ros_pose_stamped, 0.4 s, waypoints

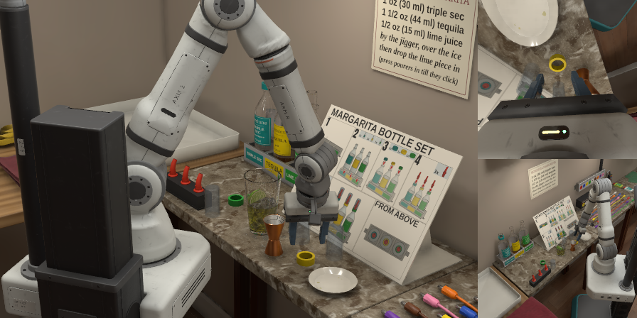R 257 -308 64, 29 12 -95, -38 92 0, 55. Base. Camera -1195 -640 865, 88 30 -38, 32 -95 0
pose: {position: {x: 0.2571, y: -0.3077, z: 0.0635}, orientation: {x: -0.193, y: 0.968, z: 0.031, w: 0.154}}
gripper: {position: 0.0550}
base: {forward: 0.0000, left: 0.0000, turn_left: 0.000}

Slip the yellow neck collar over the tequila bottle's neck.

pose: {position: {x: 0.2602, y: -0.3051, z: 0.0158}, orientation: {x: -0.194, y: 0.968, z: 0.030, w: 0.154}}
base: {forward: -0.0003, left: 0.0000, turn_left: 0.000}
